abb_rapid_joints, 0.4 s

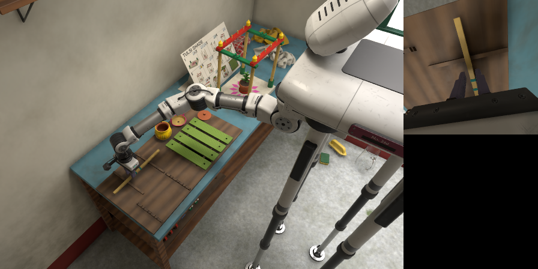R joints -6 84 -107 60 -87 73 -22, 755 377 50, -1 0 -100, 100 -1 -1, 23. Torso joints 687. Base. Camera 53 775 1189, 38 -52 -76, -81 -59 -1
MoveAbsJ [-6.4,83.9,-106.7,60.4,-86.7,72.6,-22.0], vmax, fine, tool0;
g_MoveTo 22.7;
Set_torso [687.4];
Set_base [0.0,0.0,0.0];

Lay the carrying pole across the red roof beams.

MoveAbsJ [-7.2,82.0,-107.7,58.6,-87.9,70.6,-22.6], vmax, fine, tool0;
Set_base [-0.2,-0.2,0.0];
